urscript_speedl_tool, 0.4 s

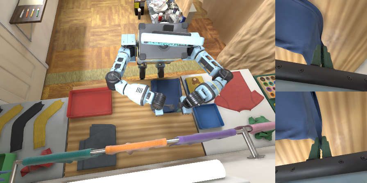R 164 897 277, 14 99 0, 7 -1 -100, 6. L 313 896 288, -14 99 -1, 8 0 -100, 4. Base. Camera 1835, 2 90 43, 100 -2 0

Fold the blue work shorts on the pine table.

speedl(in_tool([0.005, -0.035, -0.044, -0.07, 0.01, -0.01]), a=5) # right
rq_move(243) # right
speedl(in_tool([-0.007, -0.033, -0.044, -0.08, 0.00, -0.01]), a=5) # left
rq_move(255) # left
set_base([0.000, 0.000, 0.000])
